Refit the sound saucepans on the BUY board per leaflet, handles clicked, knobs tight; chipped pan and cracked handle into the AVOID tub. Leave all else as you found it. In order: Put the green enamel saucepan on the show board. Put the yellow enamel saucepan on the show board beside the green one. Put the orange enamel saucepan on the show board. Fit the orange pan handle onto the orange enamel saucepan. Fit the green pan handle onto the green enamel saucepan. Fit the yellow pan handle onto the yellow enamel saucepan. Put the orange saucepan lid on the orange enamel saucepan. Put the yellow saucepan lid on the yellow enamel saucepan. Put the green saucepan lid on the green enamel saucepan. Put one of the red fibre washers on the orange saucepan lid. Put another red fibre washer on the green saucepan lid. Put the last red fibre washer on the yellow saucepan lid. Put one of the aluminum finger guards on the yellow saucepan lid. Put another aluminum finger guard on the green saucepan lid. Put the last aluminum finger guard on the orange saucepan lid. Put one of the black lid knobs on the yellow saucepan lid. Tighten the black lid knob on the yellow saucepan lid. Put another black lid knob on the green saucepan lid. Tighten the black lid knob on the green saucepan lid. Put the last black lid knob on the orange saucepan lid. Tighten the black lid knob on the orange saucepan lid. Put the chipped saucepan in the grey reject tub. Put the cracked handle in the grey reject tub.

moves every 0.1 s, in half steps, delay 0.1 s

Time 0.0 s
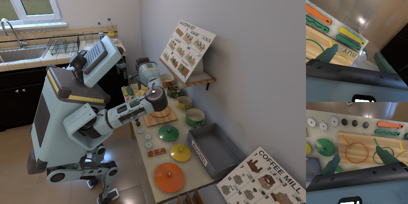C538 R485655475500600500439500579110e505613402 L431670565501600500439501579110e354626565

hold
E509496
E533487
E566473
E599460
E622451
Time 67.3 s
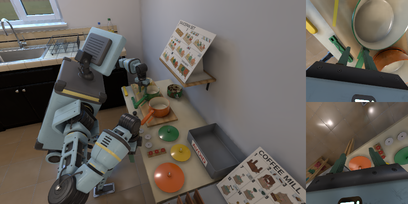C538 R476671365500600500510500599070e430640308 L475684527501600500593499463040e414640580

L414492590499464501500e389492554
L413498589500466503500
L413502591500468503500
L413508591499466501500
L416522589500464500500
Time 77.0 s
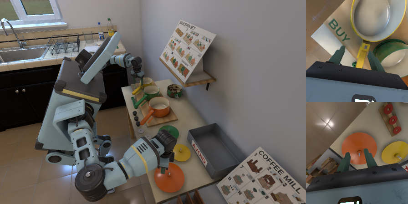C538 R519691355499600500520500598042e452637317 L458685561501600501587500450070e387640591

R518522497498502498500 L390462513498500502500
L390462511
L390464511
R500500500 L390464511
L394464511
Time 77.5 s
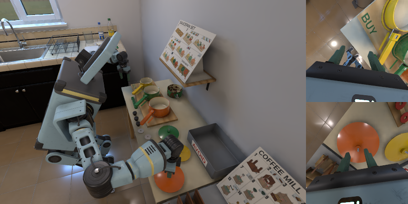C538 R522694354500600500521500598042e454638318 L431676565501600500587499450070e357637591

L402466511
L422474510e425500476
L448484505e452508483
L474492503
hold
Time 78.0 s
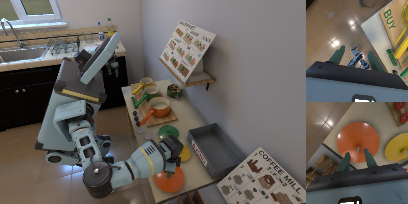C538 R522694354500600500521500598042e454638318 L410669567501600500587499450070e338637585

L500500500500500502500
hold
R500504500500500500494 L500500500
R500522502
R500540506502500500500
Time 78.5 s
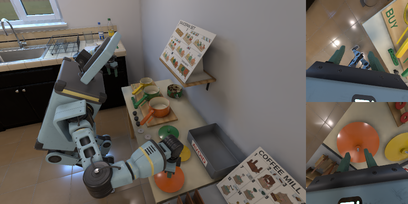C538 R522695355500600500521500598036e454638318 L410669567500600500587500450070e339637586

R500544504
R500538502
R500522500
hold
R500500500
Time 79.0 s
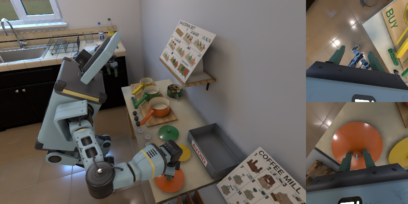C538 R522703355500600500521500598036e455639318 L410669567500600500587500450070e339637586

R500500500500500500464
hold
hold
hold
hold
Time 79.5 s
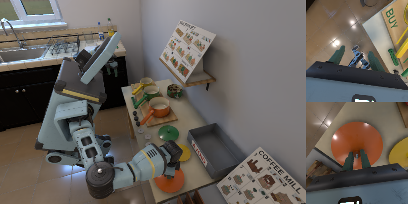C538 R522703355500600500521500598021e455639318 L410669567500600500587500450070e339637586

hold
R500474504
R500448514e504486500
R499428550e520478511
R498424588
R497434610
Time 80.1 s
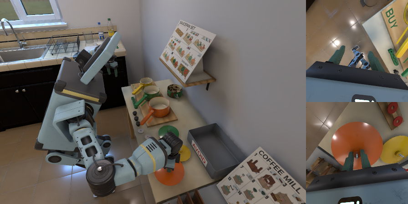C538 R521691366500600500521500598021e458636321 L410669567500600500587500450070e339637586

R495448618
R495464624
R494474628e564480564
R494480626e564480572
R494480626e558480580
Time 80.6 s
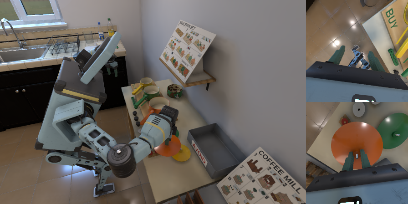C538 R520681403499600500521500598021e475631337 L410669567500600500587500450070e339636586

R494484626e556484584
R494484628500500498500e551480593
R494484628
R492482626
R492482626
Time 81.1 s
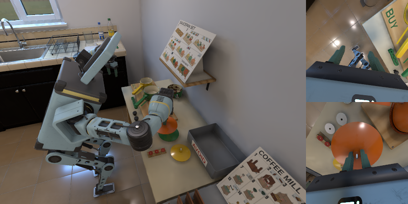C538 R518678438500600500521501598021e489627363 L410669567500600500587500450070e339637586

R494484626
R494484626e515488616
R494484626e505484620
R495482624e495486620
R495486616
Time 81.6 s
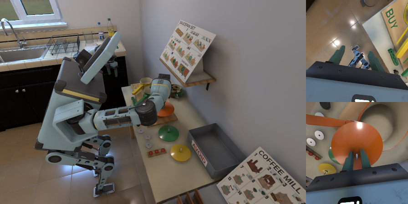C538 R517675469499600500521501598021e493624396 L410669567500600500587500450070e339637586

R496498586
R499510550
R501510518
R502504504
hold
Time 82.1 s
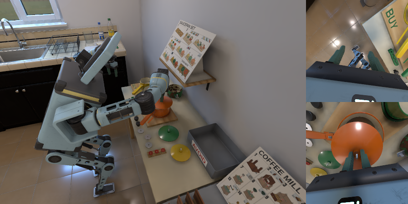C538 R516676483500600500521500598021e490625410 L410669567500600500587500450070e339637586

R500498498
hold
hold
hold
R482500517
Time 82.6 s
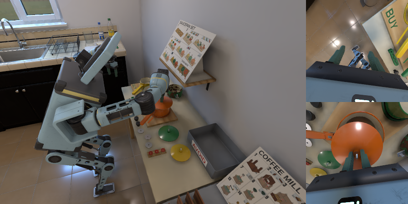C538 R516677482500600500521500598021e490626410 L410669567500600500587500450070e339637586

R467504533502500498500
R473508525
R490510508
R500514500
R500516500
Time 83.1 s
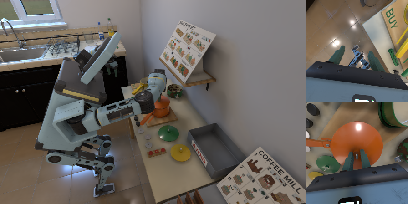C538 R512680487501600501521499598021e490627412 L410669567500600500587500450070e339637586

R498510500
hold
hold
hold
R500496500
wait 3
R500500500500500500515
hold
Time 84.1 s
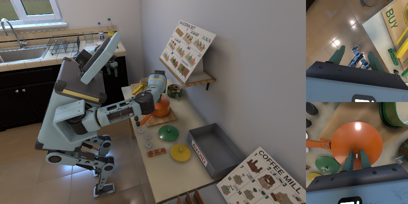C538 R512681487501600501521499598021e490628412 L410669567500600500587500450070e339637586

hold
hold
R500492500
R500470498
R507452482
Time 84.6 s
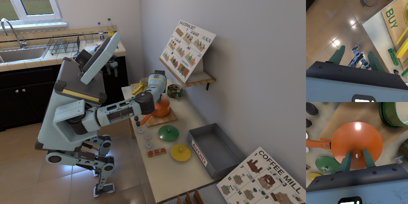C538 R512680487501600501521499598036e490626412 L410669567500600500587500450070e339637586

R518446446
R529448411500500502506
R535462391
R537478385
R537490383
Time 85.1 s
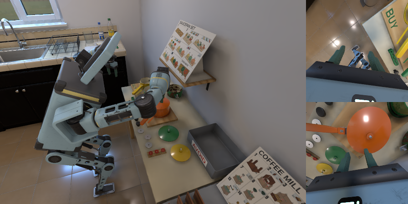C538 R518667467500600501521499598042e492622391 L410669567500600500587500450070e339637586

R537494381e495500400
R539498381e489498406
R539500381
R537500381
R537506383498500502500
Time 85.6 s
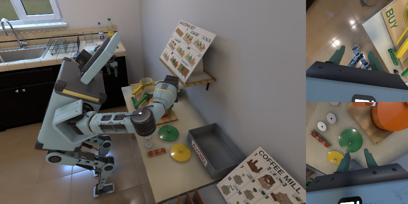C538 R529666434500600501521499598042e489623365 L410669567500600500587500450070e339637586

R537518385
R535538389
R533560399
R529576409e479528451
R524588421498500500500
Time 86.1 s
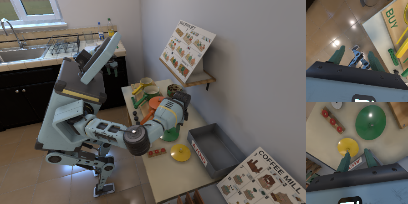C538 R538676404500600501521499598042e483630348 L410669567500600500587500450070e339637586

R520584439
R511568460
R505544480
R502522494
hold
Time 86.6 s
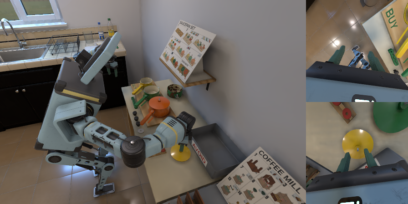C538 R542694392499600500521500598042e481636344 L410669567500600500587500450070e339637586

hold
hold
hold
R500518504500500500494
R498536508
R498542506
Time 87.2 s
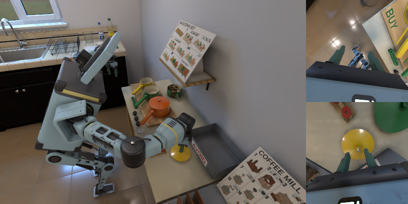C538 R542698392499600500521500598036e481638345 L410669567500600500587500450070e339637586

R500536502500500498500
R500522500
hold
hold
R500500500500500500464
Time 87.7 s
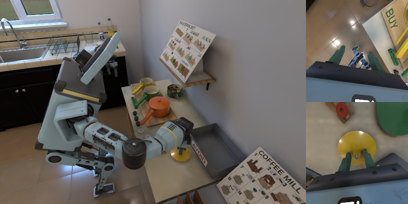C538 R542703393500600500521500598036e482640345 L410669567500600500587500450070e339637586

hold
hold
hold
hold
hold
R498478500
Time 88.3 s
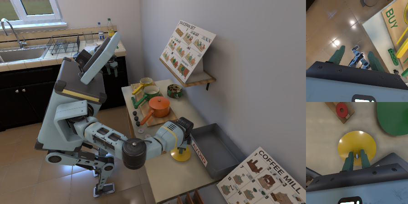C538 R542703393500600500521500598021e482640345 L410669567500600500587500450070e339637586

R496454506
R485438536
R468436567e509468518
R460438585
R456440589
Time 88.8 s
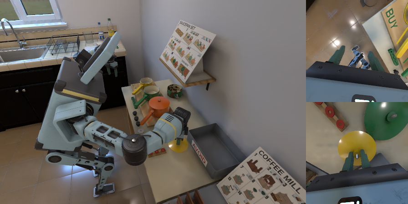C538 R536689405501600500521500598021e483633348 L410669567500600500587500450070e338636586

R453444589
R455440589
R456442589e519468551 Le500500498
R455442591e516466554
R454442589e516468562
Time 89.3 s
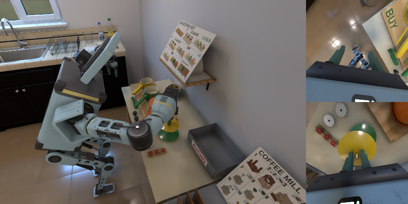C538 R522672432500600500521500598021e488626361 L410669567500600500587500450070e338636586

R456442589e512464564
R458446587
R460446581
R468460561
R479472541
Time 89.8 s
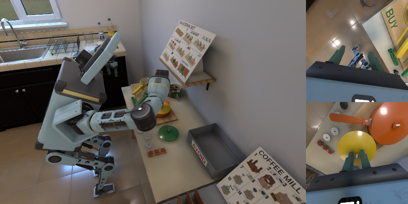C538 R512659452500600499521501598021e491618379 L410669567500600500587500450070e339636586

R489486520
hold
R500498500
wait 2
B500502500
B500505500
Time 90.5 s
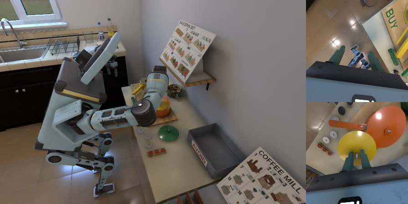C538 R511658454500600500521500598021e491617381 L410669567500600500587500450070e338636586

B501509500
B501512500
B501516500
B501519500
B501522500
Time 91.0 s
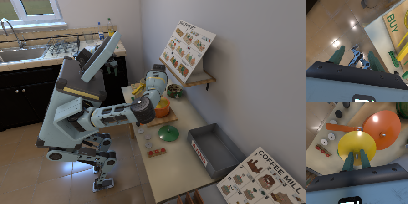C538 R508658463500600500520500598021e489617388 L408669575500600500587500450070e337636593

B501525500
B502528500
B502530500
B502532500
B502534500
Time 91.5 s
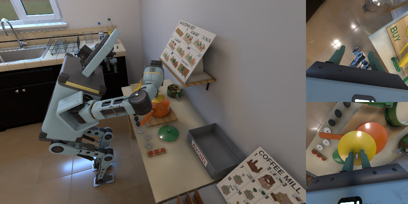C538 R505658477500600500520500598021e485617403 L404669589500600500587500450070e332636608

B502535500
B502536500
B503537500
B503538500
B502538500
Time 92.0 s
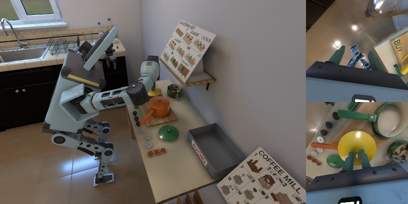C538 R499658498500600500520500598021e480617423 L398669611500600500587500450070e327636628

B502538500
B502538500
B502537500
B502535500
B502534500
